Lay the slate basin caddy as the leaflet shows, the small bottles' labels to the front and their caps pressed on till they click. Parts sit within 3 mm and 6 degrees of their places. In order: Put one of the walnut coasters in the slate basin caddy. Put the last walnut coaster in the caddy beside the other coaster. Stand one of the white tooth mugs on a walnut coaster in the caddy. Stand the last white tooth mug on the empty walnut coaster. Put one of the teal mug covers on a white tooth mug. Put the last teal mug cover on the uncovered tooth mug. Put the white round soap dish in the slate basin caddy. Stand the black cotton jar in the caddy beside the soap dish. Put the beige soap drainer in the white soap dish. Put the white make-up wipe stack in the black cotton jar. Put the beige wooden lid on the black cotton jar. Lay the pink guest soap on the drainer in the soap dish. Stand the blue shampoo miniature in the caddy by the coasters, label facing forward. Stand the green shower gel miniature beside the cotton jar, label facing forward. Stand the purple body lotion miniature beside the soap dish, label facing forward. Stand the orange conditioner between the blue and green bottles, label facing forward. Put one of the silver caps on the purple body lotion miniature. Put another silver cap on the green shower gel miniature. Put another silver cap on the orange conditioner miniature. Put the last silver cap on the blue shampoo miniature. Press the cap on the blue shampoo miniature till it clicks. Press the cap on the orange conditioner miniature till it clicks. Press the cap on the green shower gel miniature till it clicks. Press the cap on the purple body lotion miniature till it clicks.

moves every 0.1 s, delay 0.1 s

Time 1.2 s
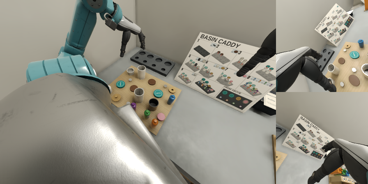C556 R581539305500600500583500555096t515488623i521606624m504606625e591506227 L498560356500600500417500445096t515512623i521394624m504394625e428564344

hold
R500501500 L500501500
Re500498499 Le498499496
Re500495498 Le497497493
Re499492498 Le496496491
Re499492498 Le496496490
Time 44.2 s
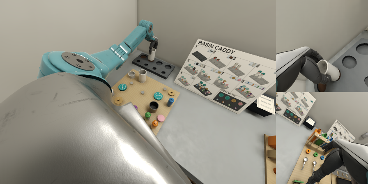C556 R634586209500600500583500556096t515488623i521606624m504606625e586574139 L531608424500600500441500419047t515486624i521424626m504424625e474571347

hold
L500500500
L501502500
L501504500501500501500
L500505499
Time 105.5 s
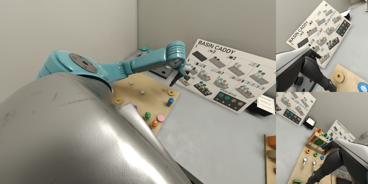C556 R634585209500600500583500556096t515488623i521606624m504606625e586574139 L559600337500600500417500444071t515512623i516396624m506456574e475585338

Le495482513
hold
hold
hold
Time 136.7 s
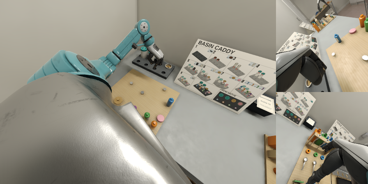C556 R634586209500600500583500556096t515488623i521606624m504606625e586574139 L527600366500600500410500544000t521456580i518453624m506456575e457582341

Lt499502518i498483504
Lt497519538i497462503
Lt495542541i498451500
Lt495552526i499458496
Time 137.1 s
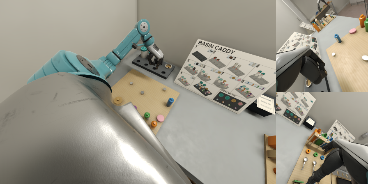C556 R634586209500600500583500556096t515488623i521606624m504606625e586574139 L527600366500600500410500544005t519463607i515429629m506456575e457582341

Lt497539508i500473495
Lt499520498
Lt500508498
hold
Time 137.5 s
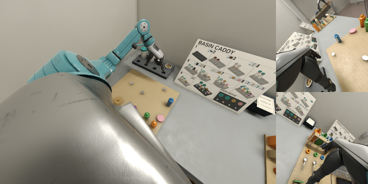C556 R634586209500600500583500556096t515488623i521606624m504606625e586574139 L527600366500600500410500544068t515509624i515395624m506456575e457582341

L496501497t499492501i500506502
L489502491t500485501i500511501
L478504483t500485501i500512501
L467506475t500489500i500511500
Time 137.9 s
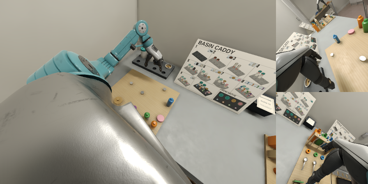C556 R634586209500600500583500556096t515488623i521606624m504606625e586574139 L525601365500600500410500544060t515504625i515400626m506456575e455583340

L460508470t500489500i500511500
L457509468t500487500i500512500
L456510467t500488500i500511500e455505468
L456509466t500490500i500511500
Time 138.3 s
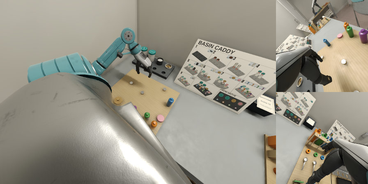C556 R634586209500600500583500556096t515488623i521606624m504606625e586574139 L507604351501600501410500544035t515487625i515417625m506456575e438587330

L456509466t500491500i500512500e459503460
L456510466t500496500i500507500e461500456
L456511466t500498499i500505499m500500499
L456512466i500503500m501500500e468496446
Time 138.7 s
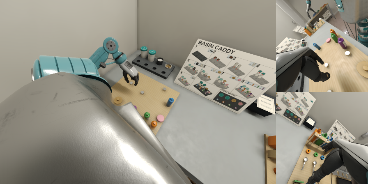C556 R634585209500600500583500556096t515488623i521606624m504606625e586574139 L489608337501600501410500544020t515478625i515429626m506456574e420588312

L458514467i500501500e469489445
L461518470t500496500i500504500m500500499
L470520477t500500501i500502500m499500500
L483520487
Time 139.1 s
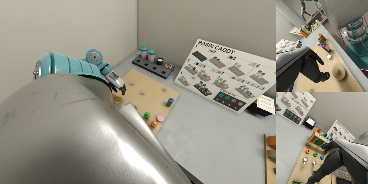C556 R634585209500600500583499556096t515488623i521606624m504606625e586574139 L472615324501600500410500544017t515476624i515431625m507456574e408586289

L493515495t500496499i500505499m500500499
Lt500498500i500499500m500500501
L500502500500500501500t500498500i500499500
hold
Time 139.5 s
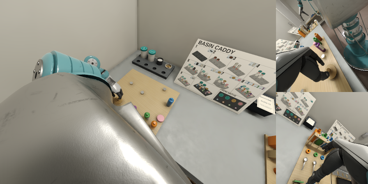C556 R634585209500600500583500556096t515488623i521606624m504606625e586574139 L468620321500600500410500544015t515475624i515433625m506457574e407585280

hold
Le505506499
Le514516496
Le522523494
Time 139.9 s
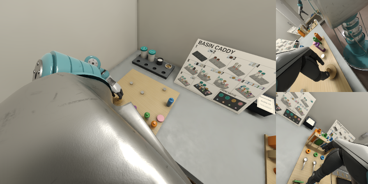C556 R634585209500600500583500556096t515488623i521606624m504606625e586574139 L469620322500600500410500544016t515475624i516432625m506456574e408586280

Le526525494
Le524521496
hold
hold
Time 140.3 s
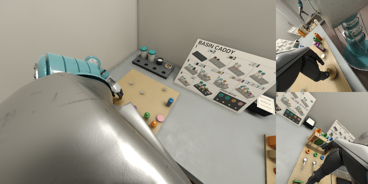C556 R634586209500600500583500556096t515488623i521606624m504606625e586574139 L469620322500600500410500544016t515475624i516432625m506456574e418596278

L500501500
L500507500e496497498
L500513500t500497500i500502500e491492497
L500516501t500495500i500504500e487489498
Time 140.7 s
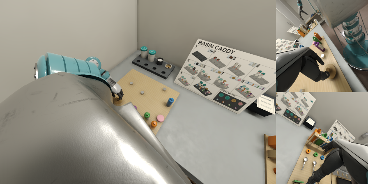C556 R634586209500600500583500556096t515488623i521606624m504606625e586574139 L469622322500600500410500544015t515475624i516432625m506456574e418596277

L500515500t500495500i500504500e488489499
L500509500t500495500i500504500e492493499
Lt500496500i500504500
Lt500496500i500505500
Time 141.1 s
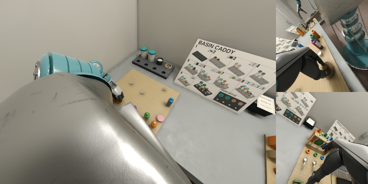C556 R634585209500600500583500556096t515488623i521606624m504606625e586574139 L469627322499600500410500544008t515469624i516436625m506456574e414592277

Lt500496500i500505500
Lt499495500i500505500
Lt500497499i500503499m500500499
Lt500493498i501506498m500500497
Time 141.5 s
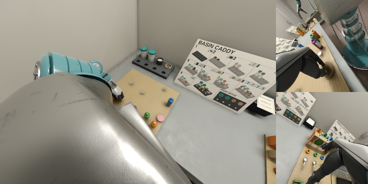C556 R634585209500600500583500556096t515488623i521606624m504606625e586574139 L469627322500600500410500544004t515467625i515439626m506456574e413592277

Lt501492497i501507497
Lt501491497i502509497m500500497
Lm500500497
L500499500m500500497
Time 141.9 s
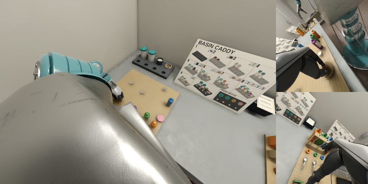C556 R634585209500600500583500556096t515488623i521606624m504606625e586574139 L469627322500600500410500544003t515466624i516440625m506456571e413592277

L500491500m500500497e492492505
L501482502e486486511
L509475511500495500500m500500497e492491521
L519472521500490499500
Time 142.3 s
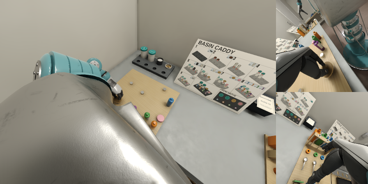C556 R634585209500600500583499556096t515488623i521606624m504606625e586574139 L469622322499600500410499543002t515466624i516440625m506456568e411589279

L527473530500488499500
L530477536500488500500m500500497
L532480539500489500500
L534482539500489500500
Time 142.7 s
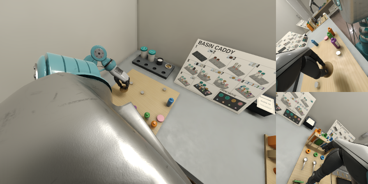C556 R634586209500600500583500556096t515488623i521606624m504606625e586574139 L481611336500600500404500528003t515466624i516440625m506456565e413589295

L534484539500488500500m500499498
L534485539500487499500
L534486539501486499500
L535488540501486500500
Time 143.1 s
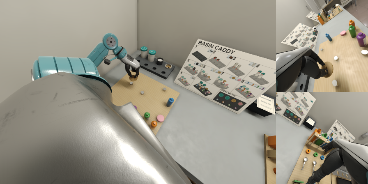C556 R634586209500600500583500556096t515488623i521606624m504606625e586574139 L495604352500600499401500510003t515466624i516440625m506455563e421587316

L535491540501487500500e525488535
L535493541501487499500
L536495541501486499500
L536497541501486499500
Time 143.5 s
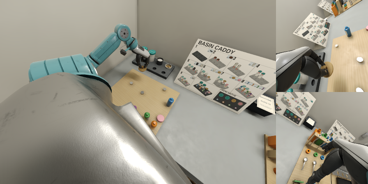C556 R634586209500600500583500556096t515488623i521606624m504606625e586574139 L508600367499600500400499493003t515466624i516440625m506455563e431581331

L536499540501486499500
L536502540500487499500
L536504541500487499500t502492498i500508498
L537506541501488499500
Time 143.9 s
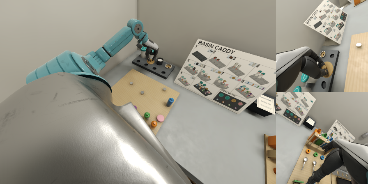C556 R634586209500600500583500556096t515488623i521606624m504606625e586574139 L525600387500600499404500470003t515466624i516440625m506455563e445575342

L537508540501489500500
L537510539501489500500
L535514536501488500500
L531517531501487500500
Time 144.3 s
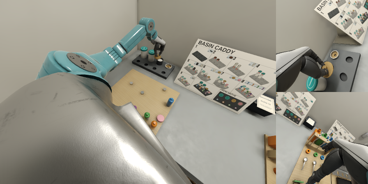C556 R634586209500600500583500556096t515488623i521606624m504606625e586574139 L539603404500600499411500454003t516466624i515440626m506455562e466573347

L520519520502491500500
L510519509
L504513502
L502505499500500500500
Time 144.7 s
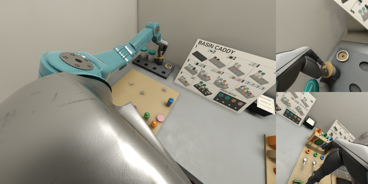C556 R634586209500600500583500556096t515488623i521606624m504606625e586574139 L546610412500600500417500445003t516466624i515440626m506455562e479571347

L501501499
hold
L501501500
L501502500
L501504500
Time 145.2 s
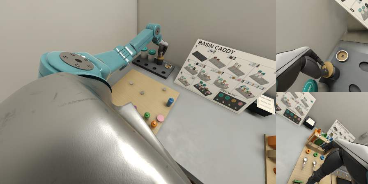C556 R634586209500600500583500556096t515488623i521606624m504606625e586574139 L547610412500600500417500445003t516466624i515440626m506455562e479571346

L501505500
L500505500
L500505500
L500505500
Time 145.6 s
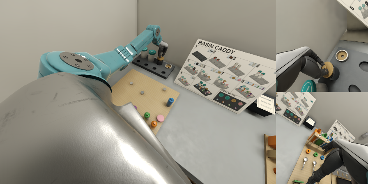C556 R634586209500600500583500556096t515488623i521606624m504606625e586574139 L547612412500600500417500445003t516466624i515440626m506455562e480571346

L500505500
L500505500
Lt500492498i502509497
hold
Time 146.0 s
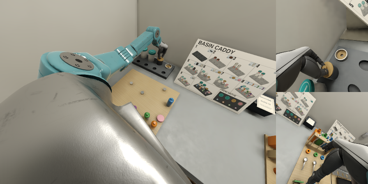C556 R634586209500600500583500556096t515488623i521606624m504606625e586574139 L547614412500600500417500445003t516466624i515440626m506455562e480572346

hold
Lt500496499i500504499
Lt501500500i499499500
hold
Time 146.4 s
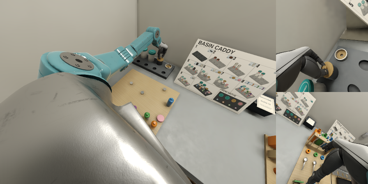C556 R634586209500600500583500556096t515488623i521606624m504606625e586574139 L547615412500600500417500445003t515466625i516440625m506455562e480572346

Lt501501500i500498500
Lt500502500i500498500
Lt500503500i500497500
Lt499505500i499495500m500501504
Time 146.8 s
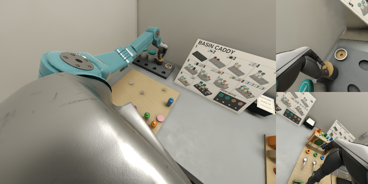C556 R634586209500600500583500556096t515488623i521606624m504606625e586574139 L547615412500600500417500445006t516468625i516438626m506455562e480572346

hold
Li500498500m500501508
Lm500500505
hold
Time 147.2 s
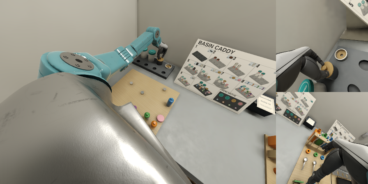C556 R634586209500600500583500556096t515488623i521606624m504606625e586574139 L547615412500600500417500445013t515472625i515433626m506456567e480572346

Lm500500502
Lm500500502
L500499500m500500502
Lm500500502
Lm500500502
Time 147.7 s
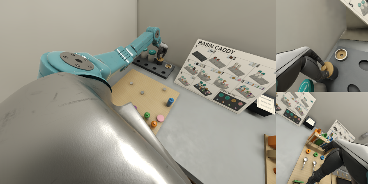C556 R634586209500600500583500556096t515488623i521606624m504606625e586574139 L547614412500600500417500445013t515473625i515433626m506456572e480572346

L500494500m500500502
L500485500
L500478496500503499500t500505500i500496500
L500477489500507500500t500510500i500490500
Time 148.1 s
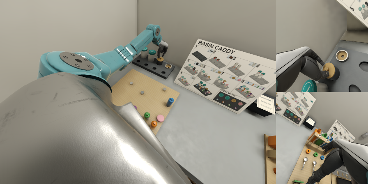C556 R634586209500600500583500556096t515488623i521606624m504606625e586574139 L547610412500600500416500445013t515473625i515433626m506457574e480571346

L499480477500512500500t500514500i500486500
L498485464500517500500
L497491453500518500500
L497495447500517500500
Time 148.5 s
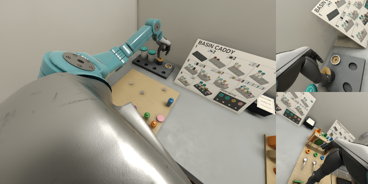C556 R634586209500600500583500556096t515488623i521606624m504606625e586574139 L546603400500600501407501462033t515486625i515420626m506456574e474573346

L497497444499516500500
L498499443499517500500
L498500444499518500500
L497500444499519500500
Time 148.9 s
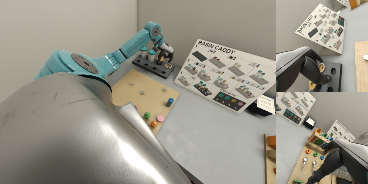C556 R634586209500600500583500556096t515488623i521606624m504606625e586574139 L545601377501600501401501486034t515487625i515419626m506456574e464578344

L497500445499520500500e491509493
L498500445499520501500e495509493
L498500444499520501500
L498499444499520500500
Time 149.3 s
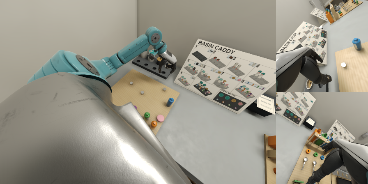C556 R634586209500600500583500556096t515488623i521606624m504606625e586574139 L544601354500600501401500514034t515487625i515419626m506456574e459582341

L497500445499520500500
L498499445499520500500
L498499445499520500500
L498499445499520500500
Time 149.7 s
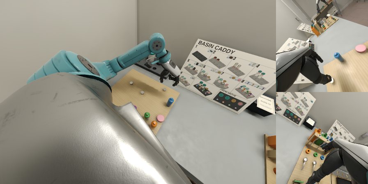C556 R634586209500600500583500556096t515488623i521606624m504606625e586574139 L543601330501600501409500542034t515487625i515419626m506456574e459585339

L498500446499520500500
L498500448499519501500
L498499456499516501500e519509492
L499499468499512500500
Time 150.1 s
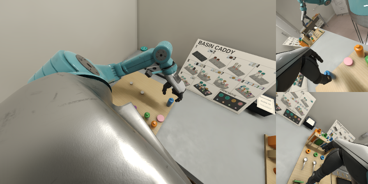C556 R634586209500600500583500556096t515488623i521606624m504606625e586574139 L542601308500600500425500566034t515487625i515419626m506456574e464588336

L499500481499507500500
hold
L500500499
L500500500500500500500
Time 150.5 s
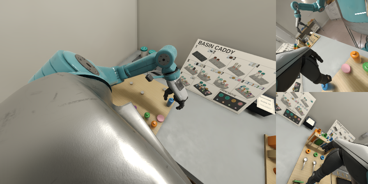C556 R634586209500600500583500556096t515488623i521606624m504606625e586574139 L542601301500600500431500572034t515487625i515419626m506456574e469590334

L500500500
Le498495505
Le494486513
Le492479518
Le492476519
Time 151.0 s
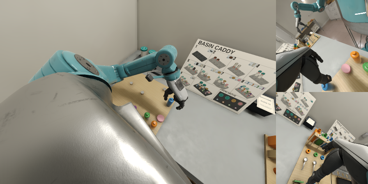C556 R634586209500600500583500556096t515488623i521606624m504606625e586574139 L542600301500600500431500572034t515487625i515419626m506456574e468587337

Le494481515
hold
hold
hold
